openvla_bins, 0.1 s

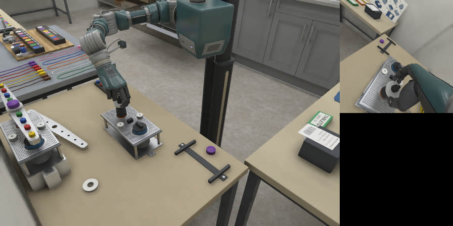R -182 -43 922, 1 80 61, 65 46 -61, 41, tips 15 15 124, 24 71 125, 6 72 125, -10 41 59, -21 41 53. Base. Camera 1458, -1 -80 -60

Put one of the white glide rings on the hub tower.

128 130 129 128 128 128 70 128 128 128 128 128 128 128 128 128 128 128 128 128 128 128 128 128 128
